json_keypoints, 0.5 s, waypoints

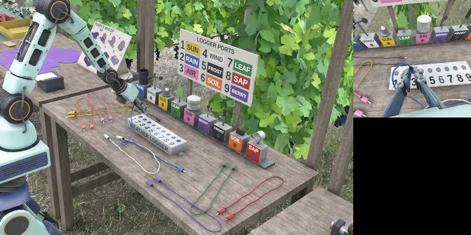R 607 9 120, 66 -2 -75, 12 -98 13, 11. Base. Camera -387 -1300 922, 60 66 -45, 75 -66 5
{"arm": {"points": [527.1, 11.3, 210.1, 604.7, 25.0, 118.3, 608.4, -6.0, 122.2]}, "base": [0.0, 0.0, 0.000]}

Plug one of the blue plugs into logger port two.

{"arm": {"points": [532.0, 42.0, 187.5, 617.2, 51.0, 102.9, 617.1, 31.0, 103.0]}}
